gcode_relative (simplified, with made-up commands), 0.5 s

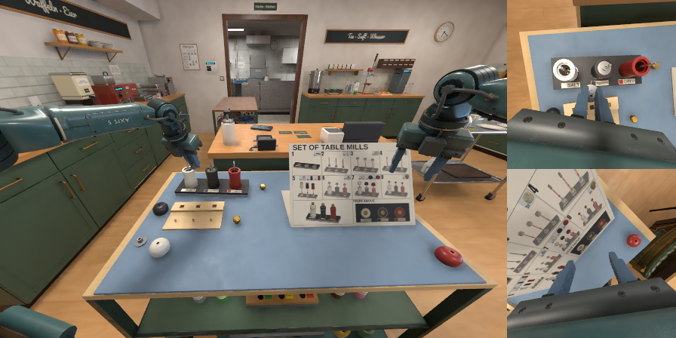R 578 -303 1079, 16 -6 -98, -37 -93 0, 62. L 599 345 1019, 38 -5 -93, -10 -100 1, 13. Base. Camera 117 19 1312, 84 18 -51, 21 -98 0

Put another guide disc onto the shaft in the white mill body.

T2 G91 G1 X12.4 Y56.7 Z11.2 A0.0 B0.0 C0.0 S0.0
